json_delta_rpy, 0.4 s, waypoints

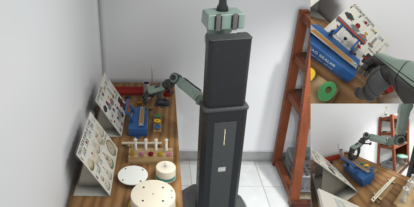R 398 366 85, 15 18 -97, 19 96 21, 46, tips 19 24 149, 30 88 149, 8 89 149, -13 48 80. Base. Camera -1984 664 1388, 87 -12 -48, -14 -99 0

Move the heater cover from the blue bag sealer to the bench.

{"arm": {"position": {"x": -126.3, "y": 69.4, "z": 20.2}, "rotation": {"roll": -7.0, "pitch": 7.3, "yaw": 2.5}, "thumb": {"thumb_x": 0.1, "thumb_y": -0.1, "thumb_z": 0.0}, "index": {"index_x": 0.0, "index_y": 0.1, "index_z": 0.0}, "middle": {"middle_x": 0.0, "middle_y": 0.1, "middle_z": 0.0}, "ring": {"ring_x": 0.0, "ring_y": -0.1, "ring_z": 0.0}}, "base": {"forward": -0.1, "left": 0.0, "turn_left": 0.0}}
